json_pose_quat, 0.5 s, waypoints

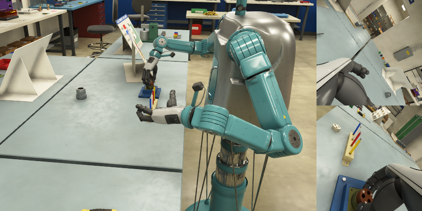R 429 -315 66, 0 1 -100, 51 86 0, 29, tips 15 23 124, 24 66 126, 6 67 125. L 332 354 249, 36 -93 5, -87 -32 38, 96, tips 15 12 123, 21 -106 124, 4 -106 125. Base. Camera 251 1213 619, 8 -91 -41, -100 -10 2
{"right": {"position": [0.429, -0.315, 0.066], "rotation": [0.002, -0.267, -0.964, -0.002], "gripper": 0.029, "thumb": [0.015, 0.023, 0.124], "index": [0.024, 0.066, 0.126], "middle": [0.006, 0.067, 0.125]}, "left": {"position": [0.332, 0.354, 0.249], "rotation": [0.517, 0.634, -0.271, 0.508], "gripper": 0.096, "thumb": [0.015, 0.012, 0.123], "index": [0.021, -0.106, 0.124], "middle": [0.004, -0.106, 0.125]}, "base": [0.000, 0.000, 0.000]}

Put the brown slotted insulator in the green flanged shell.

{"right": {"position": [0.428, -0.315, 0.072], "rotation": [0.002, -0.266, -0.964, -0.001], "gripper": 0.033, "thumb": [0.015, 0.021, 0.124], "index": [0.024, 0.069, 0.126], "middle": [0.006, 0.070, 0.125]}}
